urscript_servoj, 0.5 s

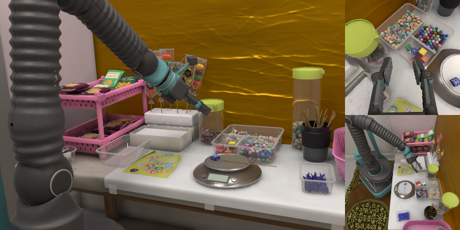R joints -35 1 129 104 -26 101, 534 216 149, 75 2 -66, -2 -100 -4, 38. Torso joints 60. Camera 61 -821 418, 33 91 -24, 93 -35 -5
servoj([-0.6186, 0.0108, 2.2500, 1.8238, -0.4542, 1.7701])
rq_move(155)
set_torso([0.060])

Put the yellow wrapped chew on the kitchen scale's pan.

servoj([-0.6415, 0.1725, 2.1179, 1.9381, -0.7462, 1.9525])
rq_move(176)
